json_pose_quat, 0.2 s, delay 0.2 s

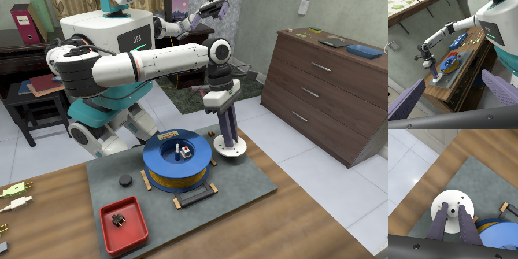R 604 -203 863, 33 -6 -94, -17 -98 0, 24. L 323 271 1068, 12 -96 -26, -91 0 -42, 128. Base. Camera 676 -695 1282, -29 73 -62, 92 40 4
{"right": {"position": [0.604, -0.203, 0.863], "rotation": [0.014, 0.982, -0.085, 0.167], "gripper": 0.024}, "left": {"position": [0.323, 0.271, 1.068], "rotation": [0.291, 0.462, -0.644, 0.536], "gripper": 0.128}, "base": [0.000, 0.000, 0.000]}

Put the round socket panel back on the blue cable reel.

{"right": {"position": [0.574, -0.231, 0.923], "rotation": [0.015, 0.982, -0.085, 0.166], "gripper": 0.000}}
